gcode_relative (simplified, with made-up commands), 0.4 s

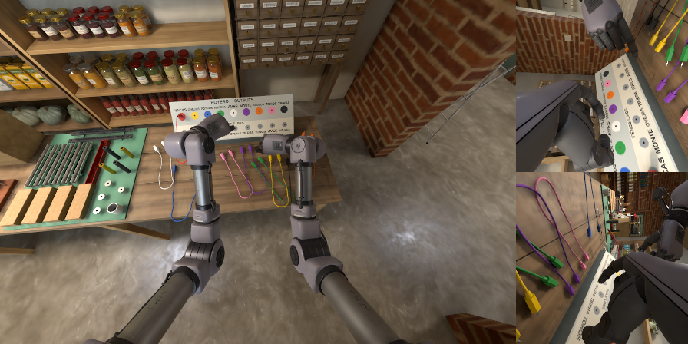R 660 -40 938, 72 18 -67, -18 98 8, 47, tips 15 4 123, 24 89 125, 5 43 74, -11 40 66, -27 37 59. L 680 150 1015, 72 20 -67, -38 91 -14, 12, tips 15 -27 109, 23 -66 110, 5 -44 74, -11 -40 66, -27 -38 59. Base. Head 0 63. Camera 223 0 1538, 45 0 -89, 0 -100 0

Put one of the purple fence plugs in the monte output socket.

T1 G91 G1 X35.8 Y38.2 Z-67.5 A0.1 B-0.2 C0.4 S47.3
T2 G91 G1 X0.0 Y0.0 Z0.0 A0.0 B0.0 C0.0 S12.2
